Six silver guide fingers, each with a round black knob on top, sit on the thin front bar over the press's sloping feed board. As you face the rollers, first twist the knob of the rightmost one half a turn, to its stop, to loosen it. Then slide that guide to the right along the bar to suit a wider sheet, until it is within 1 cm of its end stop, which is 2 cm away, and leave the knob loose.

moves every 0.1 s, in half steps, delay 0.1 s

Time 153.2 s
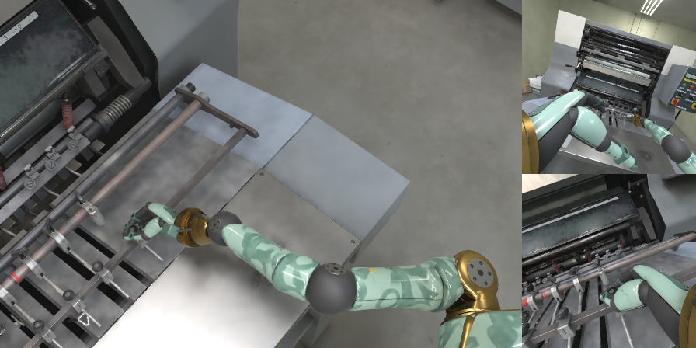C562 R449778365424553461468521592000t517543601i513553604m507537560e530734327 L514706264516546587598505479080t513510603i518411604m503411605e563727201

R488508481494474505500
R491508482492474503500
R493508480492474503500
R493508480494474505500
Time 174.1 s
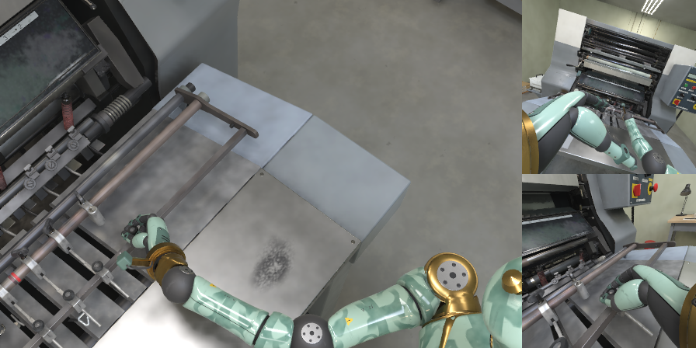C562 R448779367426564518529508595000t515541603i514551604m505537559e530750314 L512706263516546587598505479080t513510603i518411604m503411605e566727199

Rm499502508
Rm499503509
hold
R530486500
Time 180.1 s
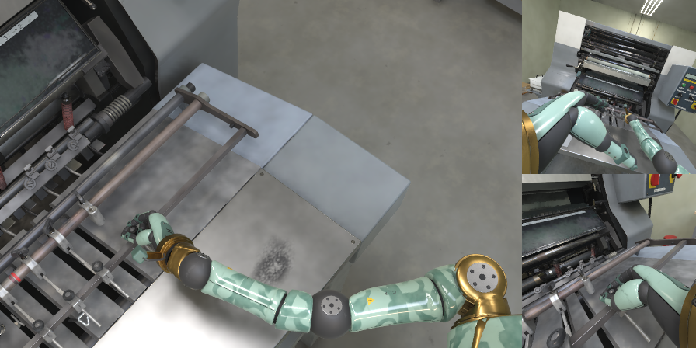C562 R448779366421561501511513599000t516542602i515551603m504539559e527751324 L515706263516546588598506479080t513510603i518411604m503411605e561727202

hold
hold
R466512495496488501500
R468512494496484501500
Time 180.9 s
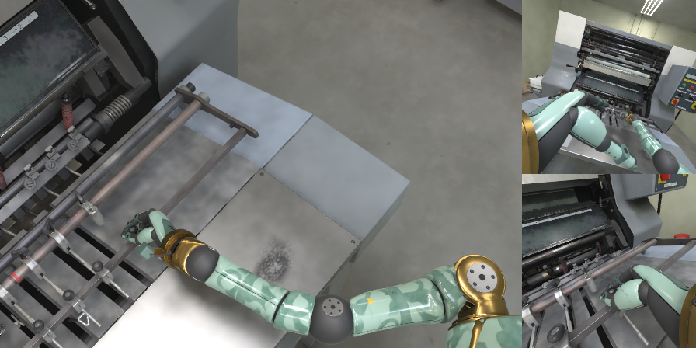C562 R448779366420560495504514599000t516542602i514551603m504538559e528748322 L515706263516546588598505479080t513510603i518411604m503411605e562727202

hold
R466514495497490500500
R466514495496484501500
hold
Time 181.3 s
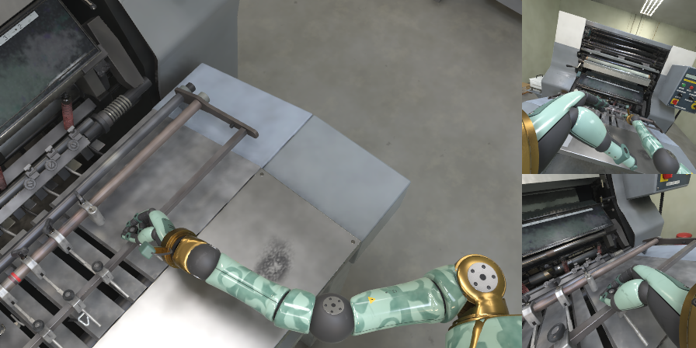C562 R448779366420560492501515599000t516542602i514551603m504538558e528747322 L515706263516546588598506479080t513510603i518411604m503411605e562727202

Re502498496
hold
hold
R467512492496488501500
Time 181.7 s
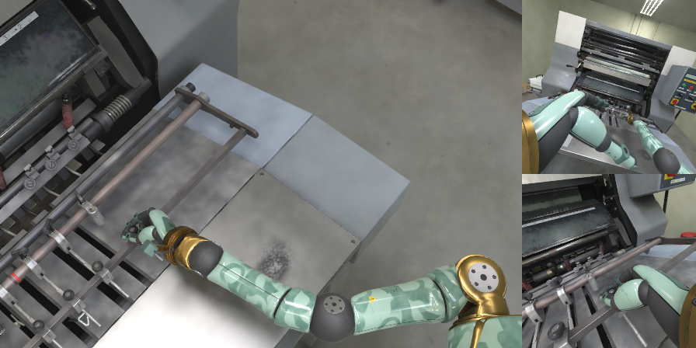C562 R448779366420559490499515599000t516542602i514550603m504538558e528747322 L515706263516546588598506479080t513510603i518411604m503411605e562727202

R468512491497484502500
R468512491498488501500
hold
hold
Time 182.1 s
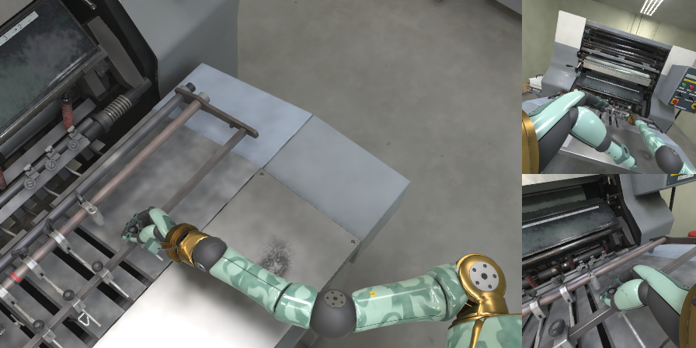C562 R448779366420558486494516599000t517542602i514550603m504538558e528744322 L515706263516546588598505479080t513510603i518411604m503411605e562727202

R468512491496488501500
R469512488496484501500
R469512488497488502500
hold
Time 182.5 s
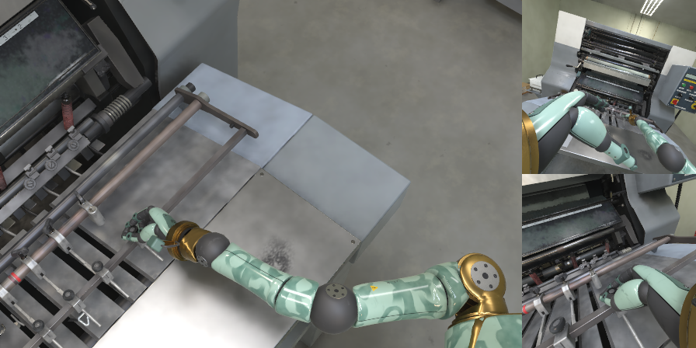C562 R448779365420558481490517598000t517542602i514550603m503538558e528741323 L515706263516546588598506479080t513510603i518411604m503411605e562727202

hold
R468512487499494498500
hold
hold
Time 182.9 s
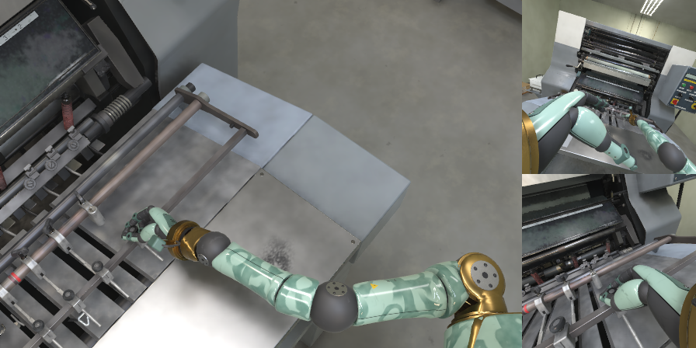C562 R448779366420558481489517598000t517542602i514550603m503538558e529740323 L515706263516546588598506479080t513510603i518411604m503411605e562727202

R469512488496488501500
R469512488496484501500
R469510488496488501500
hold
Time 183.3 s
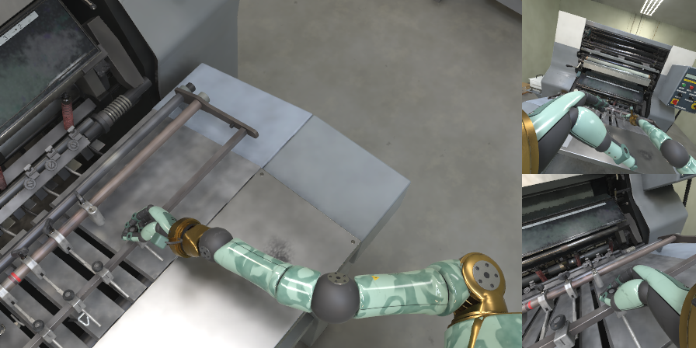C562 R449779365421557477484519597000t517542602i514550603m503538558e529738326 L515706263516546588598506479080t513510603i518411604m503411605e562727202

hold
R468512487500494500500
hold
hold
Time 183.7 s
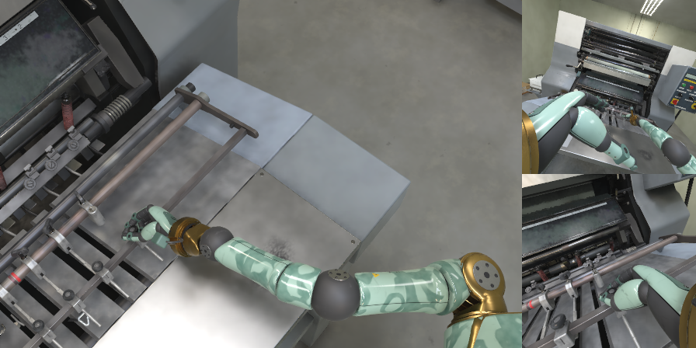C562 R449779365421556476484518597000t517542602i514550603m503538558e529737326 L515706263516546588598506479080t513510603i518411604m503411605e562727202

R470510487496488501500
R471510484496484501500
R471510484496488501500
hold
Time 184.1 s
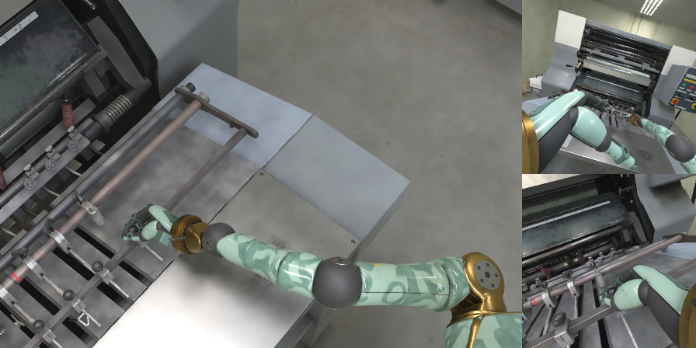C562 R449779365422556472479519596000t517542602i514550603m503538558e529733330 L515706264516546588598505479080t513510603i518411604m503411605e562727202

hold
hold
R471510484497490500500
R472510483496484501500
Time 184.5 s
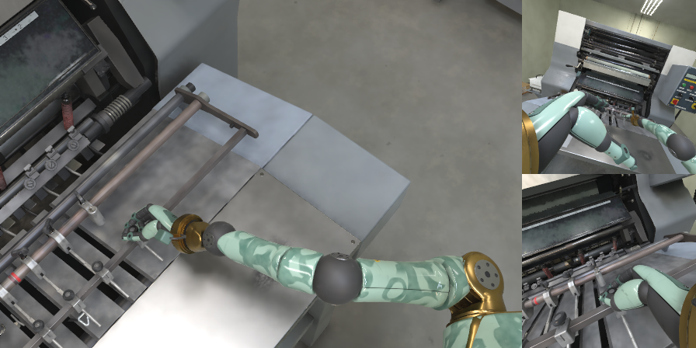C562 R449779365422555471478519596000t517542602i514550603m503538558e530732331 L515706264516546588598505479080t513510603i518411604m503411605e562727202

Re502494516
hold
hold
hold
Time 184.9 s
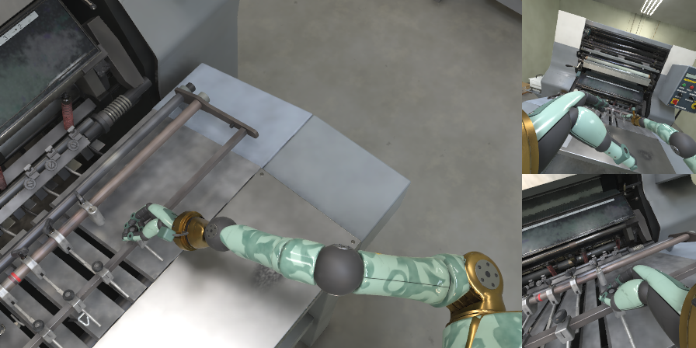C562 R449779365423555467474520595000t517542602i514550603m503538558e530731333 L515706264516546587598505479080t513510603i518411604m503411605e562727202

R472508483496490501500
R474508482494484502500
R474508482495482504500
R476506481497484502500
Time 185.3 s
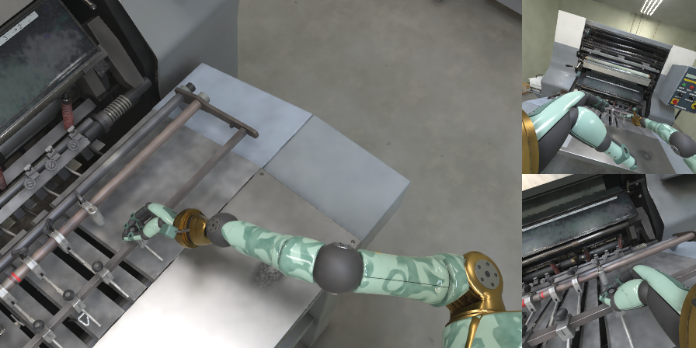C562 R449779365424553463470522593000t517542602i514550603m503538558e530731334 L515706264516546587598505479080t513510603i518411604m503411605e562727202

hold
hold
hold
hold
R476506481497488502500
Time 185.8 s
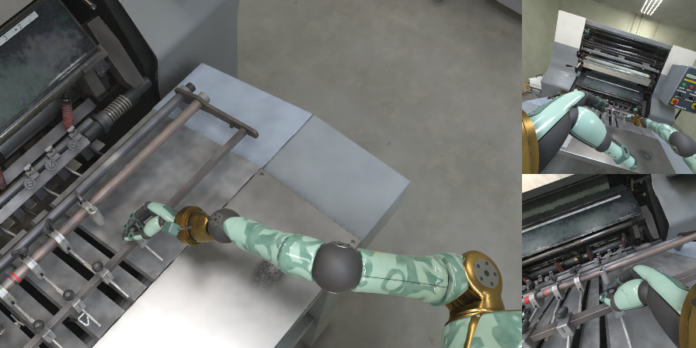C562 R449779365425553460467522592000t517542602i514550603m503538558e530731334 L515706264516546587598505479080t513510603i518411604m503411605e562728201

R477506480497484502500
R478506481497484502500
R480504480497484502500
R480504480497488502500
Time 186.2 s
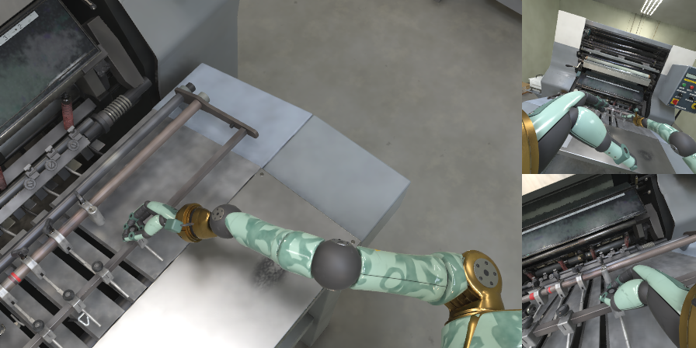C562 R449779365427551455461522589000t517542602i514550603m503538558e530731335 L514706264516546587598505479080t513510603i518411604m503411605e562728201

hold
hold
hold
R480504480497488500500
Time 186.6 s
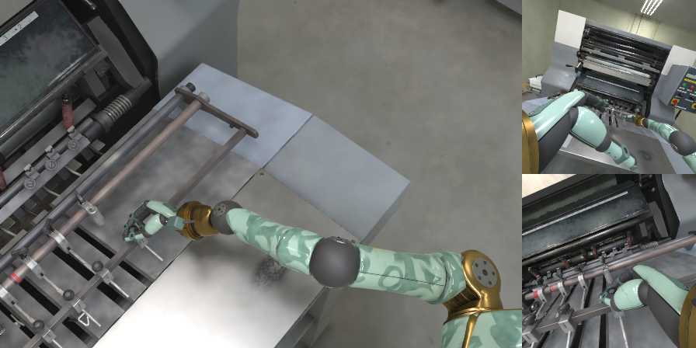C562 R449779365428550453459523588000t517542602i514550603m503538558e530731335 L514706264516546587598505479080t513510603i518411604m503411605e563728201

R482504479496482501500
R484504479495476504500
R486502481494472505500
R487502480492470506500
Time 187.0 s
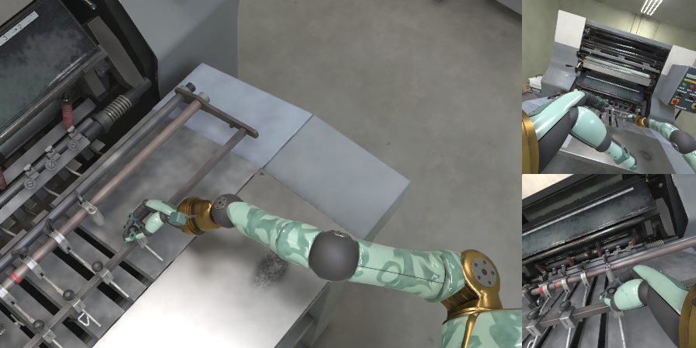C562 R450779365431549446451524584000t517542602i514550603m503538558e530731338 L514706264516546587598505479080t513510603i518411604m503411605e563728201

R490502480492466506500
R494500482492464506500
R497500482490464507500
R499498486492466506500
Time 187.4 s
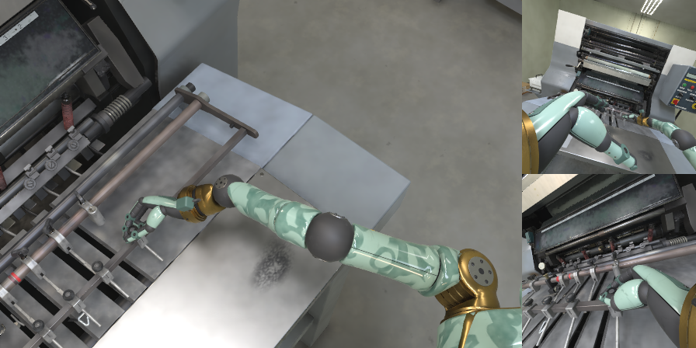C562 R450779365443543430434526570000t517542602i514550603m503538558e530734347 L514706264516546587598505479080t513510603i518411604m503411605e563728201

R502498489493470508500
R503498490493474508500
R504498492495478504500 L499502496500500500500
R505498494
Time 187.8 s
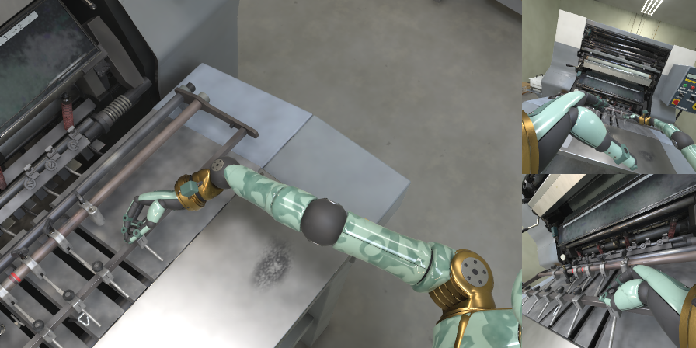C562 R451778365457537418420526554000t517542602i514550603m503538559e531740356 L513706263516546588598505480080t513510603i518411604m503411605e564728200

R504498492498494501500
hold
R504498492
Rt500518490i502484493m501501504
